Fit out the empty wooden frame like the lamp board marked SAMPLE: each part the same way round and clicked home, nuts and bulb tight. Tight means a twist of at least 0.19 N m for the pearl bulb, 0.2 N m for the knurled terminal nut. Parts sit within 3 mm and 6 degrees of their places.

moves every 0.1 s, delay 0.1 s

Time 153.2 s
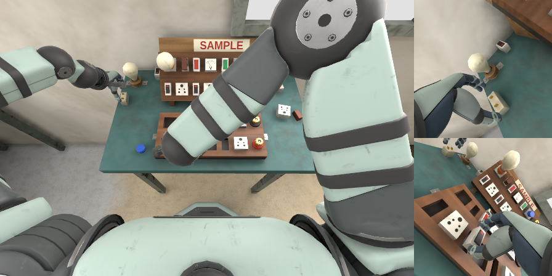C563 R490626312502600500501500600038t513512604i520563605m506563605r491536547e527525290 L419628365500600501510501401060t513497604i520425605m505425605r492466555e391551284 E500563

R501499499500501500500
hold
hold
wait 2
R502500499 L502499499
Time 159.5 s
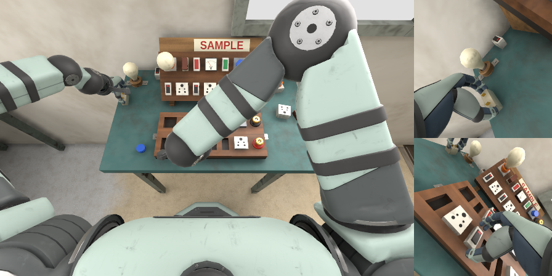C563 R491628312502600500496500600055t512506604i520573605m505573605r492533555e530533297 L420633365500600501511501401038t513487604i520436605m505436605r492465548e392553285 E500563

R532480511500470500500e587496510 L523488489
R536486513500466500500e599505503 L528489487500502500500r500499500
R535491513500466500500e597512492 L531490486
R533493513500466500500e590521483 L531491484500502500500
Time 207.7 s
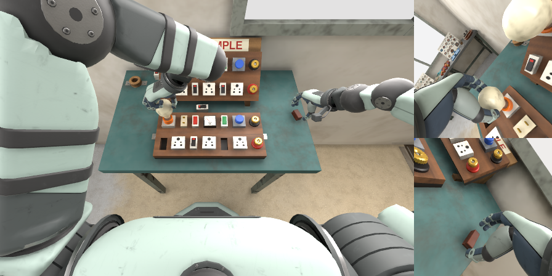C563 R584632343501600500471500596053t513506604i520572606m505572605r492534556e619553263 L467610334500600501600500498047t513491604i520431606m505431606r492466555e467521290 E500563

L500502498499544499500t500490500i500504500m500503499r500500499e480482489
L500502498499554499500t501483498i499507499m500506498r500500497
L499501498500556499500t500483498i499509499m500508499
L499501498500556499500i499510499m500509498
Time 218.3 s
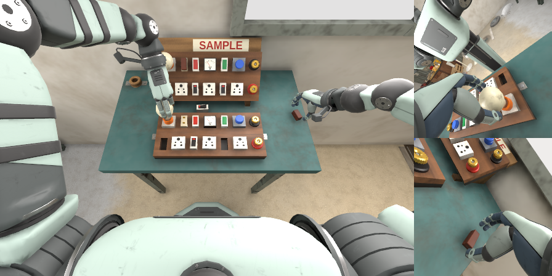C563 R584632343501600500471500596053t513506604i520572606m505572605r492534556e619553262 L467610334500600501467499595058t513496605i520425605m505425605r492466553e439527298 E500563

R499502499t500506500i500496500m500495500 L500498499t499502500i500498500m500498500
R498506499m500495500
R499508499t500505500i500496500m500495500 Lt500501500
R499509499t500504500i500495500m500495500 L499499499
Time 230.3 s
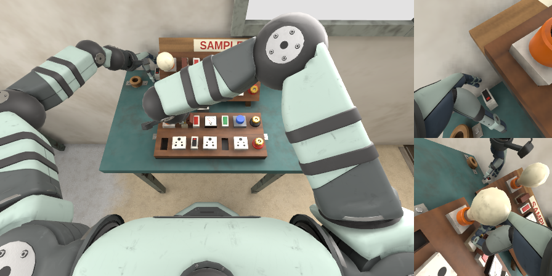C563 R479629332513599496490505599010t518529602i518542601m505563606r492537546e527538298 L448629392539592507501508400080t513511603i518404601m503407605r492466555e405572299 E500563

R501486497t500518491i500497499m499479492
R502488498t501514493i499489496m499491498
R501491499t498486506i501505502m501509506r500497509
Rt498489507i500502502m501508507
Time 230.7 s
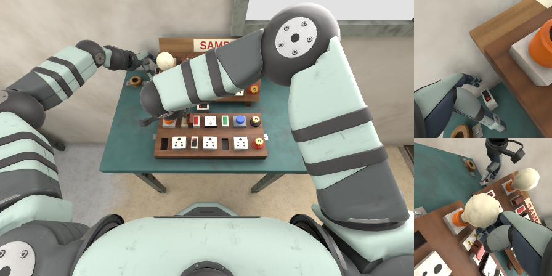C563 R479624332513599497490505599000t515543598i520547603m504540599r492536547e528535298 L448629392539592508501508400080t513511603i518404601m503407605r492466555e405572300 E500563

R501499500t498492506i500500502m501504505
hold
R501499498t499499501i501500500m500502500
R501499498t500493500i500504500m500507500
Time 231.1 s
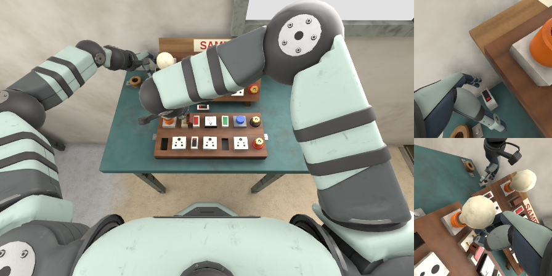C563 R479623332513599496490505599001t513533605i520548606m505546605r492534555e528535297 L448629392539592507501508400080t513511603i518404601m503407605r492466555e405572299 E500563

Rt500489500i500508500m500510500
R501500500t500487500i500511500m500511500
Rt500487500i500511500m500511500
Rt500488500i500512500m500512500
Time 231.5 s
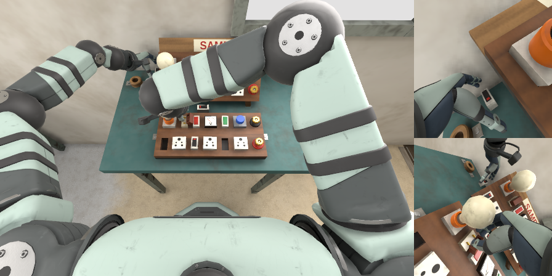C563 R479623332513599496490505599023t513522605i520557605m505557605r492534555e528535297 L448629392539592507501508400080t513511603i518404601m503407605r492466555e405572300 E500563

Rt500488500i500511500m500511500
Rm500508500
hold
R501499498
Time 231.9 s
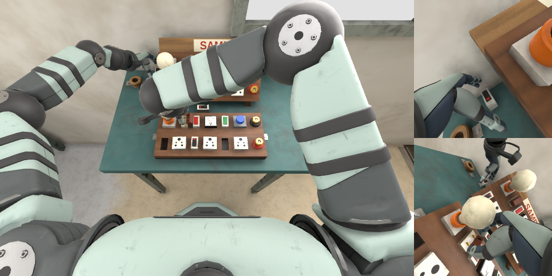C563 R479623332513599496490505599047t512509605i520569606m505570605r492534555e528535297 L448629392539592507501508400080t513511603i518404601m503407605r492466555e405572300 E500563

R501498497
R501498495
R501498496
hold
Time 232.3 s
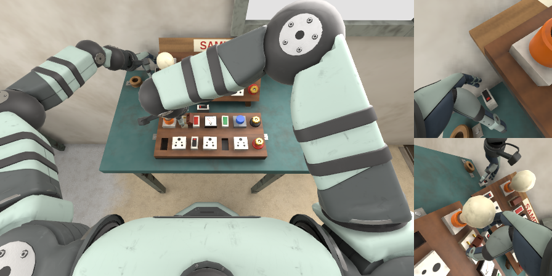C563 R479623332513599496490505599049t512508605i520570605m505570605r492534555e528535297 L448629392539592507501508400080t513511603i518404601m503407605r492466555e405572299 E500563

hold
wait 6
Rt500499500i499502500m500499500
Rt500495500i498507500m499489496
Rt500488500i495513500m499475483
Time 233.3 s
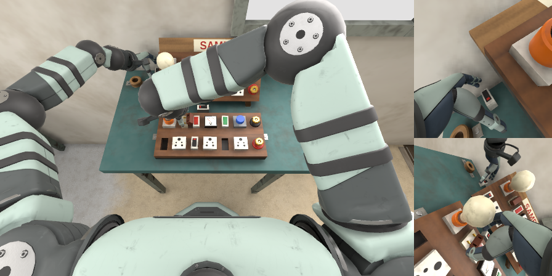C563 R479623331513599496490505599050t512508605i520571606m505570605r492534555e528535297 L448629392539592507501508400080t513511603i518404601m503407605r492466555e405572300 E500563

Rt500484499i494516499m500471468
Rt500486498i495512498m501478467
Rm501490475
hold
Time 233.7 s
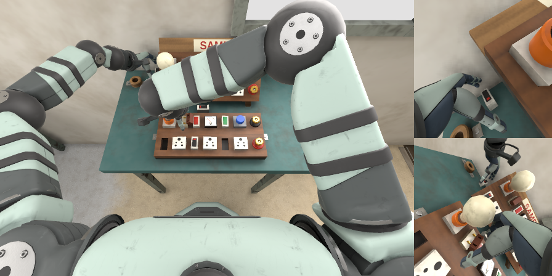C563 R479623331513599496490505599059t512492604i514588604m505538571r492534555e528535297 L448629392539592507501508400080t513511603i518404601m503407605r492466555e405572300 E500563

Rm500500494
Rt501502501
R502497499500500503500t500508501i499496501m500500499
R504493499500501507500t500511501i499493501
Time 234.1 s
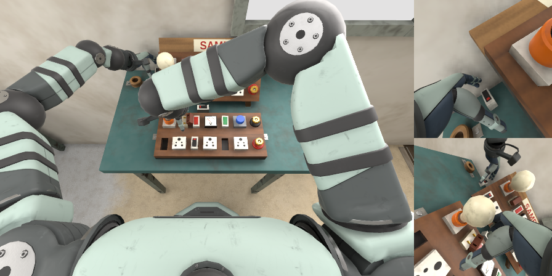C563 R479623331512599496490505599060t513490604i513589604m505537562r492534555e528535297 L448629392539592507501508400080t513511603i518404601m503407605r492466555e405572300 E500563

R507491499500501515500t500512500i500490501
R510494500500502525500t500508500i500490500
R513498501501503532500i500490500
R514500502501503535500i500494500
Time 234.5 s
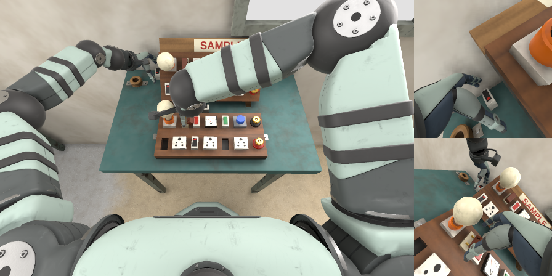C563 R481620332485599496491502600040t512504607i512577605m505536562r492534555e542534301 L448629392539592507501508400080t513511603i518404601m503407605r492466555e405572300 E500563

R514502501501503536500t500502498i500495500e578538510
R513503500501503535500t500501499e577551504
R511504500501503531500t500504500
R509504501501502525500t500504500i500494500
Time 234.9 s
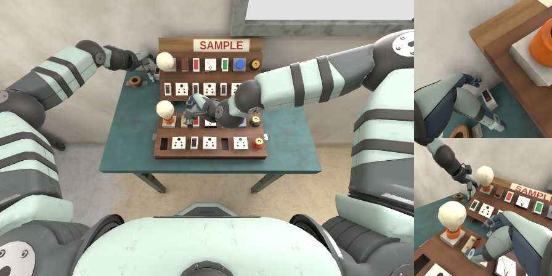C563 R484621332438578499496498600035t513505604i512571605m505536562r492534555e573548304 L448629392539592507501508400080t513511603i518404601m503407605r492466555e405572299 E500563

R507505500501502517500t501512500i501487500m500500498r500501498
R503505500501501509500t500501500i500499500m501500500r500501500
R500504499i500505500m500500501r500500501
R499502499501500501500m500500501
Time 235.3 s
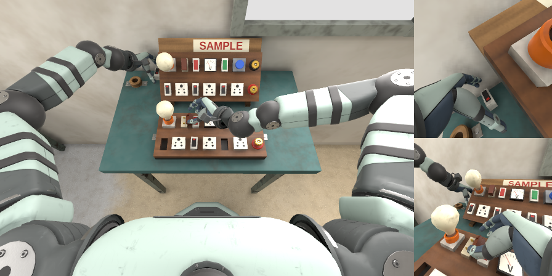C563 R485623332423564501499496600026t513512604i513564605m506536562r492534555e587563301 L448629392539592507501508400080t513511603i518404601m503407605r492466555e404572299 E500563

Rt500498500
hold
hold
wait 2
R499499499
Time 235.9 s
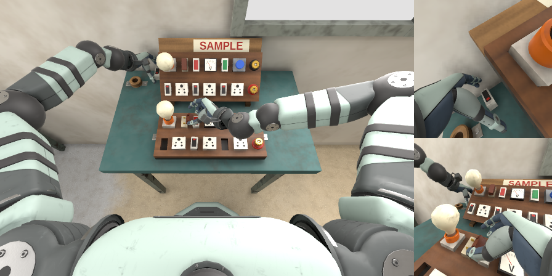C563 R485623332423563502499495600032t513508604i513570605m505536562r492534556e588565301 L448629392539592507501508400080t513511603i518404601m503407605r492466555e405572299 E500563

hold
hold
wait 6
R500503500499500500500
R500508500
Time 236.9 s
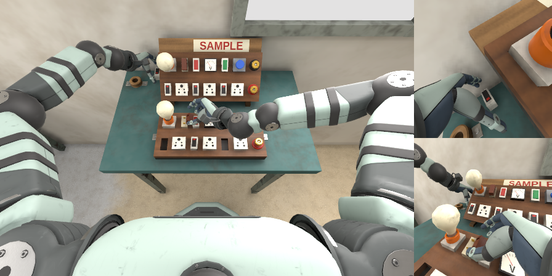C563 R485623332423563502499495600032t513508604i513570605m505536562r492534556e587565302 L448629392539592507501508400080t513511603i518404601m503407605r492466555e405572299 E500563

R500512500
R501514499
R501511499
R501507499
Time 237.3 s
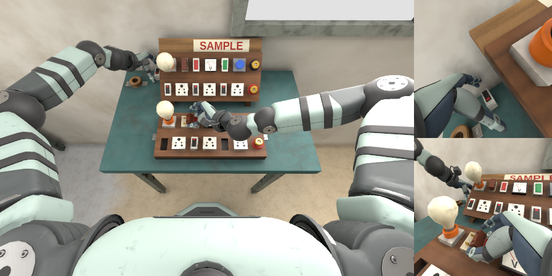C563 R485629332423563501499496600032t513508604i513570605m505536562r492534556e587569302 L448629392539592507501508400080t513511603i518404601m503407605r492466555e405572299 E500563

hold
R500501499
hold
hold
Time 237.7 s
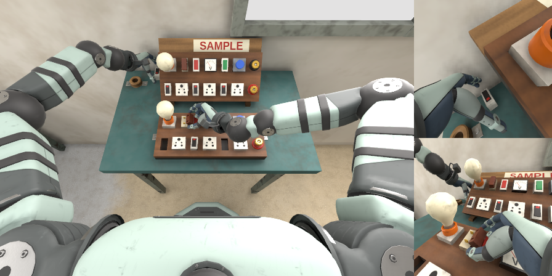C563 R485630333423563501499496600032t513509604i513570605m505536562r492534556e586569302 L448629392539592507501508400080t513511603i518404601m503407605r492466555e405572299 E500563

R501499499t500503500i500498500
Rt500506500i500495500
Ri500495500
Rt500505500i500495500
Rt500504500i500495500
Rt500504500i500495500
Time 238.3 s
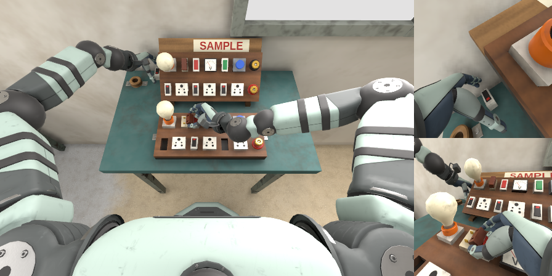C563 R485630333423563501499496600024t513514604i513565605m505536562r492534556e586569302 L448629392539592507501508400080t513511603i518404601m503407605r492466555e405572299 E500563

Rt500499500i500499500
Rt500506499i501494499m500500499r500500499
Rt501513498i502488498m500500497r500500497
Rt501518496i502484496
R500498499m500500497
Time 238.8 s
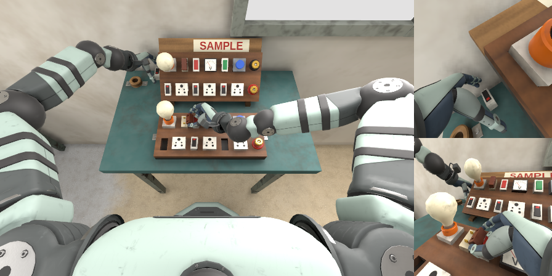C563 R485630333423563501499496600020t513516604i513562605m505536561r492534554e586569302 L448629392539592507501508400080t513511603i518404601m503407605r492466555e405572299 E500563

R501488499t501517496i501483496m500500497r500500498
R502479499500498499500r500500498
R509478499500492495500m500500497r500500498e510478493
R517482498501484490500r500500498
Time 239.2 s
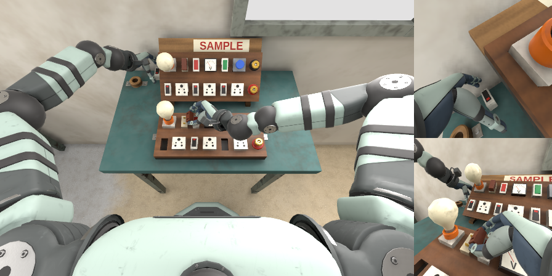C563 R485626333423564501498496600020t513517604i512562605m505537557r492534552e587565302 L448629392539592507501508400080t513511603i518404601m503407605r492466555e405572299 E500563

R526487498503477484500
R530491497505472481500m500500498r500500498
R532494496507469480500
R532496495509469481500
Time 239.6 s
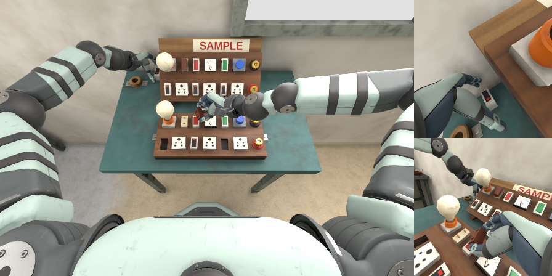C563 R497620331445581480461496592020t513517604i512562605m505537555r492534549e594551294 L448629392539592507501508400080t513511603i518404601m503407605r492466555e405572299 E500563

R531497495512469482500m500501499r500501498
R531498494514468483500
R532499493516469485500
R532500492517469488500e507491489
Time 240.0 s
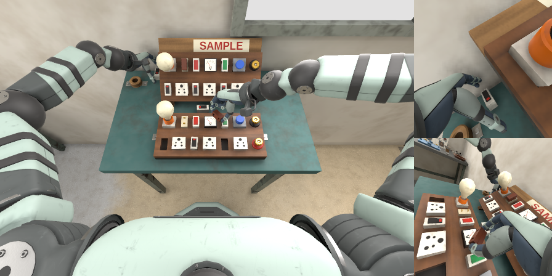C563 R510620330475594477427497568020t513517604i512562605m505537553r492535548e596544291 L448629392539592507501508400080t513511603i518404601m503407605r492466555e405572299 E500563

R533501492518469490500m500500499r500501500e511494487
R533502492520469491500e512495486
R534503492521469494500
R535504492521469496500
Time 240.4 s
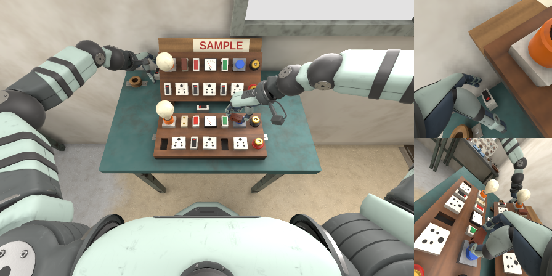C563 R525621327497600498404498528020t513517604i512562605m505537553r492536547e600540284 L448629392539592507501508400080t513511603i518404601m503407605r492466555e405572299 E500563

R535504492521469499500
R535505492522469501500
R536506492522469504500
R537506493521469506500
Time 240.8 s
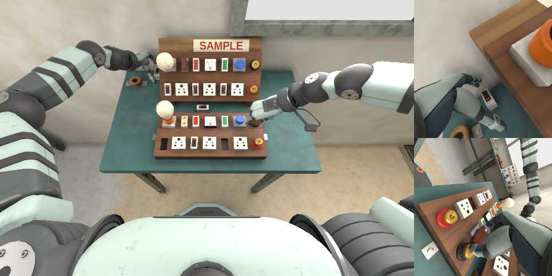C563 R542623325491595530403498476020t513517604i512562605m505537552r492536547e612544271 L448629392539592507501508400080t513511603i518404601m503407605r492466555e405572300 E500563

R537507494520469508500
R534508494518470510500e506507492
R527507496514476510500e490485508
R521505498510482508500e478474521
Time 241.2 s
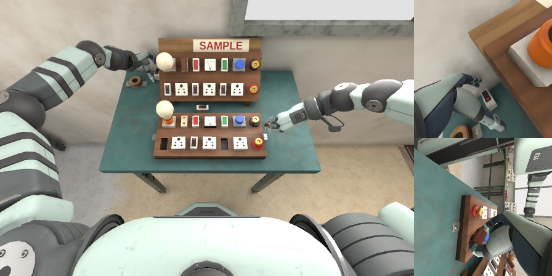C563 R554625323465583544420498440020t513517604i512562605m505537552r492536547e616547266 L448629392539592507501508400080t513511603i518404601m503407605r492466555e404572300 E500563

R518504497508485506500e477481525
R518505497508486506500e483496524
R523507497509481511500e490516525
R529510497510475516500e502543523
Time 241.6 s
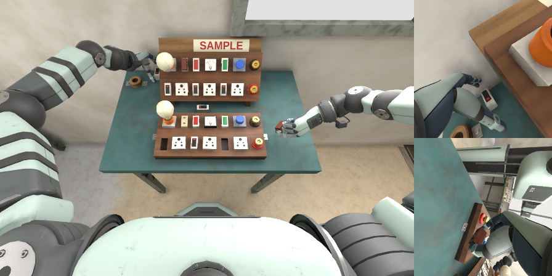C563 R564627322443571542440499420020t513517604i512562605m505537552r492536547e608542277 L448629392539592507501508400080t513511603i518404601m503407605r492466555e405572300 E500563

R531515496509474516500
R527517497507477514500
R519515497504485510500
R509512497502494505500
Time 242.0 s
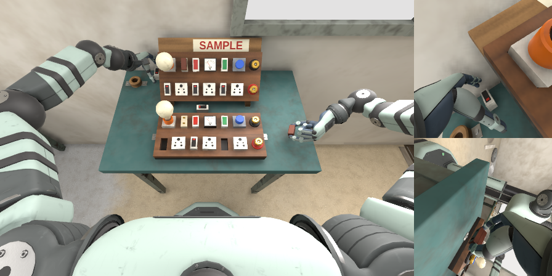C563 R573632321419553526469499405020t513517604i512562605m505537552r492536547e611560280 L448629392539592507501508400080t513511603i518404601m503407605r492466555e404572299 E500563

R501507498
hold
R499500499
hold
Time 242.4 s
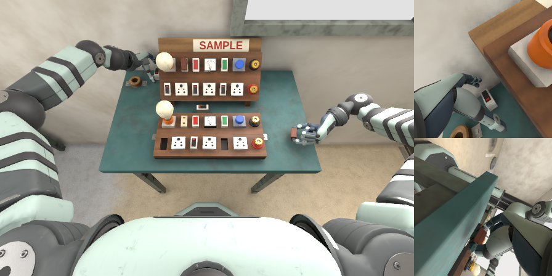C563 R576636321415548522475499403020t513517604i512562605m505537552r492536547e612568280 L448629392539592507501508400080t513511603i518404601m503407605r492466555e404572300 E500563

hold
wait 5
R499502498
R499505499
R499505499
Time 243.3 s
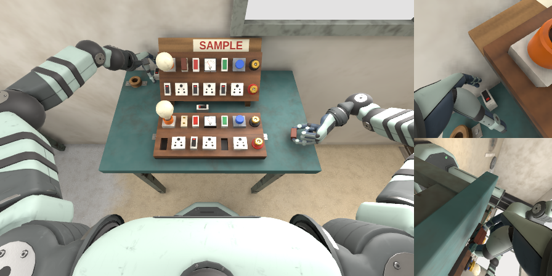C563 R576636321415548522475499403020t513517604i512562605m505537552r492536547e612569280 L448629392539592507501508400080t513511603i518404601m503407605r492466555e404572300 E500563

R499504499e498509501
R499502499e500510502
R499502498e499508501
Re499506500
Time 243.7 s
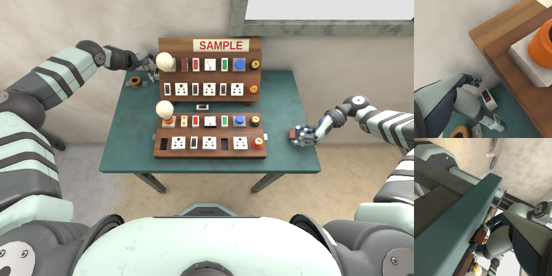C563 R575638321415548522475499403020t513517604i512562605m505537552r492536547e612572280 L448629392539592507501508400080t513511603i518404601m503407605r492466555e404572299 E500563

hold
hold
hold
hold
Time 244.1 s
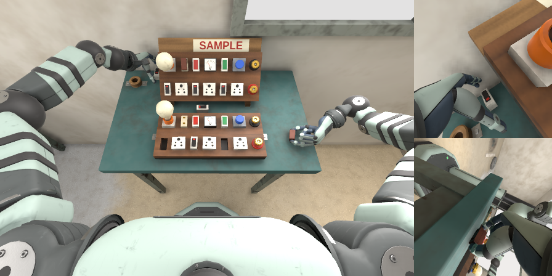C563 R575639321415548522475499403020t512517604i512562605m505537552r492536547e612573280 L448629392539592507501508400080t513511603i518404601m503407605r492466555e404572300 E500563

hold
R499499499500499500500
hold
hold
R499499498
